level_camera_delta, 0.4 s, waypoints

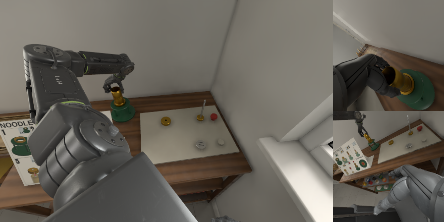R 137 487 -5, -89 42 -16, 2 39 92, 81, tips 13 -10 103, 18 89 104, 3 89 105, -11 90 102, -24 88 86. L -277 493 608, 0 100 -1, 97 0 -26, 61, tips 13 -2 105, 18 -76 105, 3 -76 106, -11 -76 102, -23 -77 91. Base. Head 50 47. Camera 1502, 0 73 68, 100 0 0

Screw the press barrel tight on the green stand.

R500500500 L500500501500502500488t500494500i500507500m500507500r500507500l500505501 E499500
